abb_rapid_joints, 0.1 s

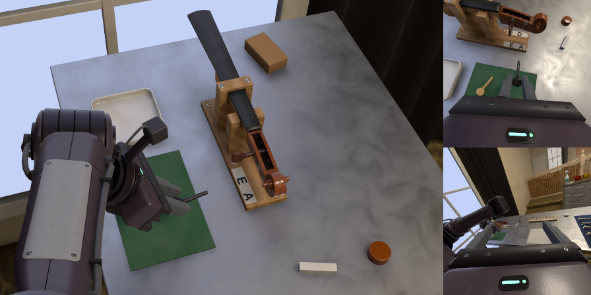R joints 34 40 0 132 -64 16 -84, 412 -39 390, 22 97 -8, 95 -23 -23, 110. L joints 97 -2 109 136 55 -44 28, 236 565 66, 30 55 -78, 88 -47 0, 21. Torso joints 708. Camera 537 186 832, -32 52 -80, 81 58 6
T_ROB_R: MoveAbsJ [34.2,40.2,0.3,131.6,-64.4,15.9,-84.3], vmax, fine, tool0;
T_ROB_R: g_MoveTo 110.0;
T_ROB_L: MoveAbsJ [96.9,-1.8,108.6,136.4,55.1,-44.5,27.6], vmax, fine, tool0;
T_ROB_L: g_MoveTo 20.9;
Set_torso [708.3];

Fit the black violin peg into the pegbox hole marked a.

T_ROB_L: MoveAbsJ [97.5,4.1,104.0,131.6,63.4,-43.0,17.0], vmax, fine, tool0;
T_ROB_L: g_MoveTo 0.0;
